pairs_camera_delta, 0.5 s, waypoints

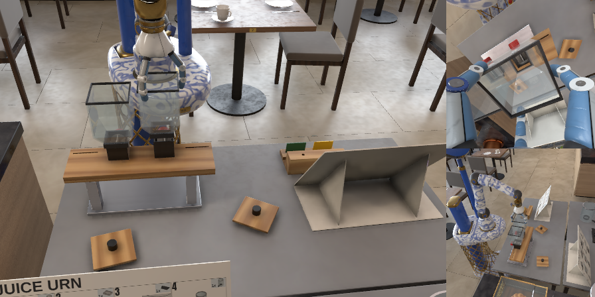R -172 -169 1036, -2 79 61, 61 49 -62, 113, tips 0 -69 148, 51 30 148, -56 33 147. Base. Camera 891, 3 -79 -62

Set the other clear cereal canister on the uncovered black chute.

position x=+1 y=+3 z=+2 rotation rx=+0.5 ry=+0.1 rz=+0.4 grip=-14 thumb thumb_x=+0 thumb_y=+22 thumb_z=+2 index index_x=-27 index_y=-16 index_z=-3 middle middle_x=+30 middle_y=-21 middle_z=-2 | base forward=+0 left=+0 turn_left=+0.0
